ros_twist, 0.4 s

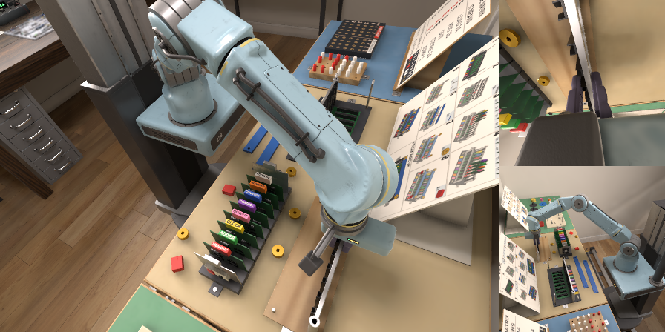R 618 -302 76, 0 1 -100, 100 -1 0, 13. Base. Camera 629 -546 567, -37 53 -76, 88 46 -11

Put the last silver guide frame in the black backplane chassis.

twist: {linear: {x: 0.000, y: 0.000, z: 0.017}, angular: {x: 0.00, y: 0.00, z: 0.00}}
gripper: {position: 0.000}
cmd_vel: {linear: {x: 0.000, y: 0.000}, angular: {z: 0.000}}
